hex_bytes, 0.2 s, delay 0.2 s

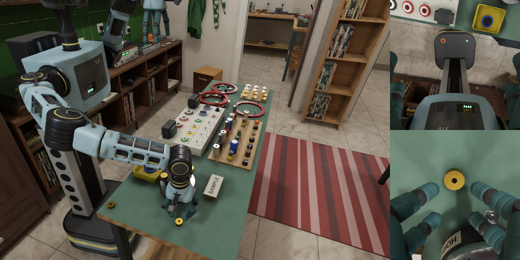R -31 636 467, 0 100 0, -98 0 22, 30, tips 19 -23 131, 19 23 131, -19 23 131, -19 -23 131. L -129 170 852, 0 100 0, -19 0 -98, 112, tips 19 66 131, 19 -66 131, -19 -66 131, -19 66 131. Base. Camera 680, 2 56 83, 100 -3 0

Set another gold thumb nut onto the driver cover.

7F17FA887800800800BB4800800800800800800800800800800800800800800800800800800000800800800800800800800800800800800800800800800
